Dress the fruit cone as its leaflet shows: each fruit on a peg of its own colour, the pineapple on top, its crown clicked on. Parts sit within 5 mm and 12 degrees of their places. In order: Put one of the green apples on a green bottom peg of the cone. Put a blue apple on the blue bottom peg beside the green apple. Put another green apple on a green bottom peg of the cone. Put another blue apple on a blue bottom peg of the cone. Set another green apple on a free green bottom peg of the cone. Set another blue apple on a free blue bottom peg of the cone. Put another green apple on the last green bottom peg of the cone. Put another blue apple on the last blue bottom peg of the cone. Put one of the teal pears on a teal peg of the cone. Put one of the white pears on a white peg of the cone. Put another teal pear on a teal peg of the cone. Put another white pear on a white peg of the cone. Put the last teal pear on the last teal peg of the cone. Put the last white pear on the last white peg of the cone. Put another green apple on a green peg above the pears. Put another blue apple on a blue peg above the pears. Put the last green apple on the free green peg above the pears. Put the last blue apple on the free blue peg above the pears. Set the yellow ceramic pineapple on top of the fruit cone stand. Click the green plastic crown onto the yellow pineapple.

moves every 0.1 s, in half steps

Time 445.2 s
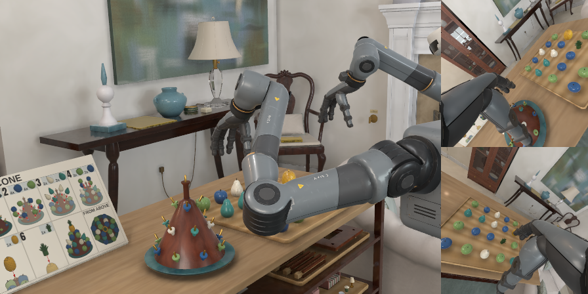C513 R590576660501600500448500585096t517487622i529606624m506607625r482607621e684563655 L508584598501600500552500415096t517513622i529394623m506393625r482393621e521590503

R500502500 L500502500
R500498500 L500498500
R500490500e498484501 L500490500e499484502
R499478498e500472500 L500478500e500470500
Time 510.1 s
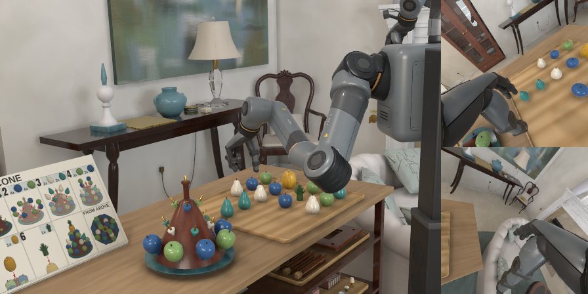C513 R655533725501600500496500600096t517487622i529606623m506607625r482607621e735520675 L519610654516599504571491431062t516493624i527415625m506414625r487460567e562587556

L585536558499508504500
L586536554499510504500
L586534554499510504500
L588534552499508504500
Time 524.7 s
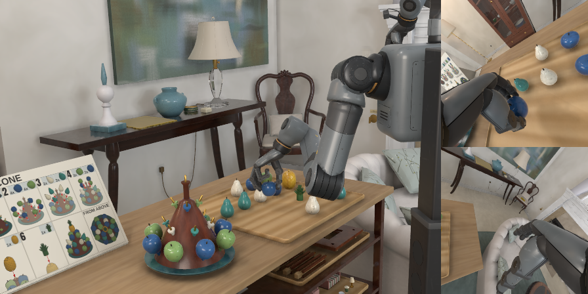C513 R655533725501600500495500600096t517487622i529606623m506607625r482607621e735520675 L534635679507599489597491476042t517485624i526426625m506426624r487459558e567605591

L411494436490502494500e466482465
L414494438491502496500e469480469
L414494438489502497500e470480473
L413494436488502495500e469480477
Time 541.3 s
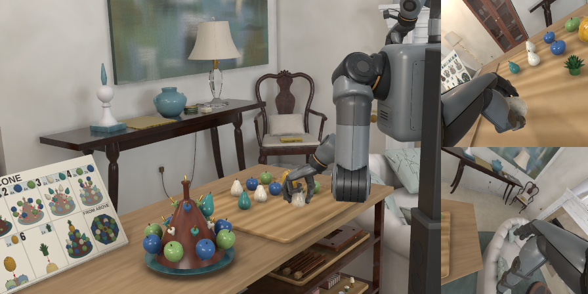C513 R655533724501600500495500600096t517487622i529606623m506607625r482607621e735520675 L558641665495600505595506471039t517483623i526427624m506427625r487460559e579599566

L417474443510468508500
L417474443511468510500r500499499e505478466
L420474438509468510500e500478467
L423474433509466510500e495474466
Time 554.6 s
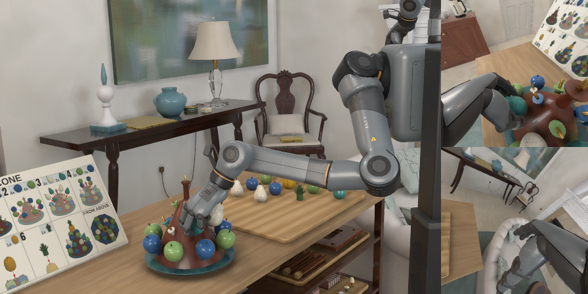C513 R655533725501600500496500600096t517487622i529606623m506607625r482607621e735520675 L480626575484588544566476571040t517483624i526427625m506427625r486457557e592589551

L500502500
hold
Lt500488498i500506498m500506498
Lt500496500i500502500m500502500
L500502500498502501500t500501500i500499500m500499500
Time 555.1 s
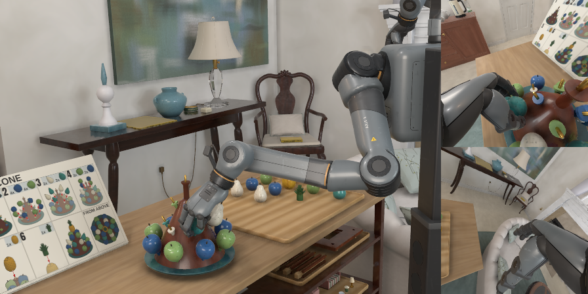C513 R655533725501600500495500600096t517487622i529606623m506607625r482607621e735520675 L480626575484588544566476571041t517484624i526426625m506426625r486457557e592589551

Li500499500m500499500
L500500500501502502500t501501500i500498500m500498500
L499500498501504502500t500502500i500497500m500498500
L501500498t500505500i501493500m500493500r500501501
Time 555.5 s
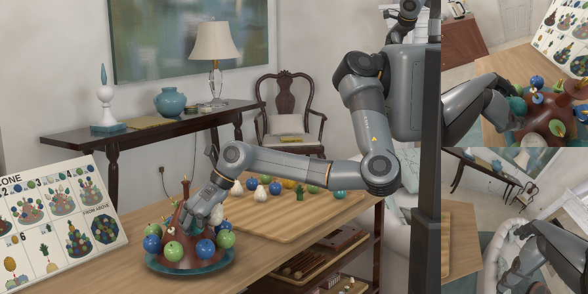C513 R655533725501600500495500600096t517487622i529606623m506607625r482607621e735520675 L480626575484588544568477570044t517485624i526424625m506424625r486457557e593589551

L503494495t500509500i501490500m500490500r500501505
L502486493t500506500r500503507
L505476486499496498500t500503500r500502507
L506464484499494498500
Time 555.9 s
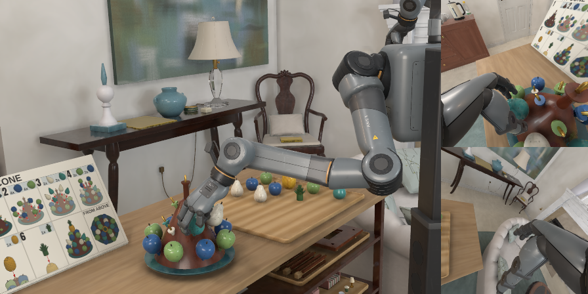C513 R655533725501600500496500600096t517487622i529606623m506607625r482607621e735520675 L481622573484589544567477570062t517493624i527414625m506414625r487460564e593587549

L506436484499500498500r500500503
L505410486496506499500
L504396499492512500500e474470472
L505398513492514500500e462496496
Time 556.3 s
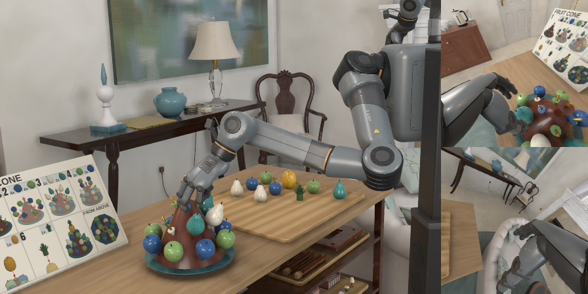C513 R655533724501600500495500600096t517487622i529606623m506607625r482607621e735520675 L482604571486590541570479569062t517493624i527414625m506414625r487460566e590582544

L514420544490516501500e460514513
L523450579490518501500e466512511
L530484598490518501500
L533508601492514500500
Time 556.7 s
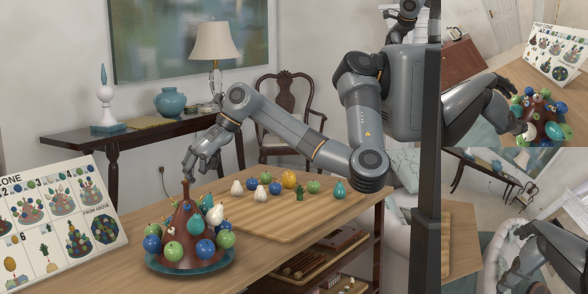C513 R655533725501600500496500600096t517487622i529606623m506607625r482607621e735520675 L487592586490593536578485561062t517493624i527414625m506414625r487460567e584585547

L532518591494512500500
L527520582494512500500e480522528
L526520582494510500500e483568587
L531520593494512500500e487588625
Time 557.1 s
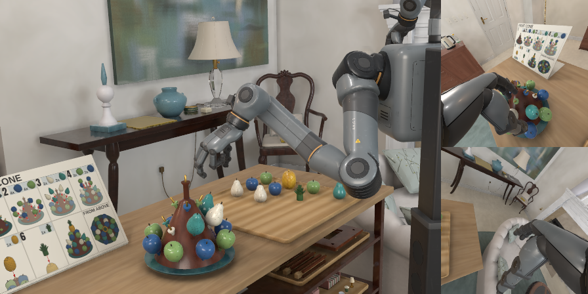C513 R655533724501600500495500600096t517487622i529606623m506607625r482607621e735520675 L494595604493595531583488555062t517493624i527414625m506414625r487460567e581593557

L534522605493514498500e485556593
L536522608492514500500e475520548
L535520604492512500500e467510533
L534520601494512500500e463512539
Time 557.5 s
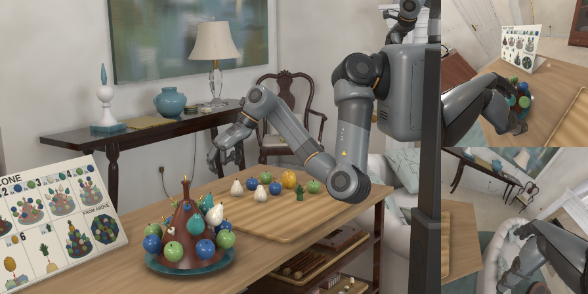C513 R655533725501600500496500600096t517487622i529606623m506607625r482607621e735520675 L501599625496596527588491547062t517493624i527414625m506414625r487460567e578601572

L533522603494514500500e460512546
L534522605492514500500
L534522607492514500500e471514570
L535522604494514500500
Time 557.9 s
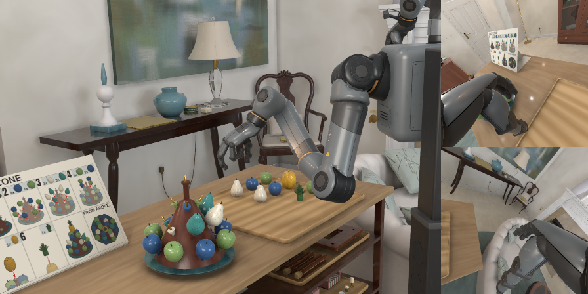C513 R655533725501600500496500600096t517487622i529606623m506607625r482607621e735520675 L510604650498598520592494538062t517493624i527414625m506414625r487460567e571604583

L535520604494514500500
L535520602492514500500
L534520605494514500500
L534520605494512500500e479496578
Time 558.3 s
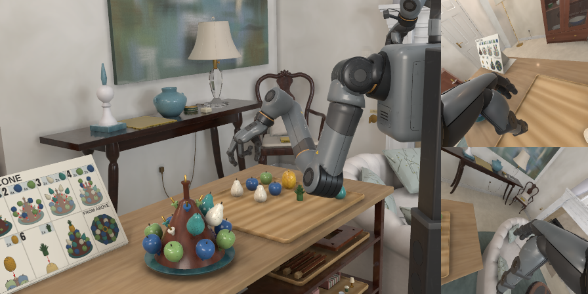C513 R655533724501600500496500600096t517487622i529606623m506607625r482607621e735520675 L518608673499599514596496528062t517493624i527414625m506414625r487460567e567606600

L534522605492514500500e481492577
L535526602492514500500e489490577
L534534599494514500500e496490571
L530550591494516500500
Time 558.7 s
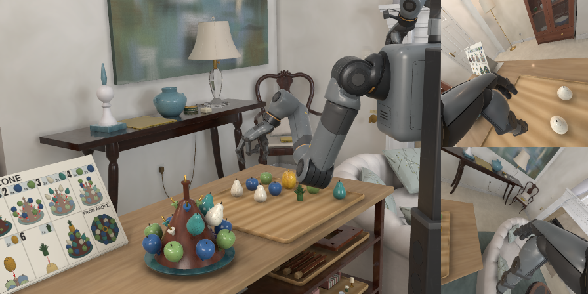C513 R655533725501600500496500600096t517487622i529606623m506607625r482607621e735520675 L526614696500600508598498518062t517493624i527414625m506414625r487460567e565604616

L525568578492516500500
L519588557492516500500
L512592536494516500500
L506576515496512499500
